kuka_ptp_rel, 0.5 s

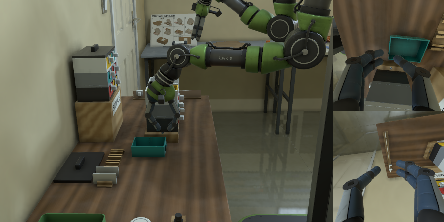R joints 26 -6 130 -30 -94 -120, 406 -426 297, 24 0 -97, 3 100 1, 35, tips 0 -27 146, 12 25 147, -12 25 147. L joints -14 2 89 -10 -55 -164, 519 122 93, -6 0 -100, 100 -2 -6, 22, tips 0 20 146, 12 -19 146, -12 -19 146. Torso joints 746. Base. Camera 440 1188 542, 6 -94 -35, -100 -6 -3

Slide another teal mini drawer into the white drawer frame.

R: GRIP(35.5)
L: PTP_REL {A1 0.06, A2 0.09, A3 -0.68, A4 -0.03, A5 0.59, A6 0.05}
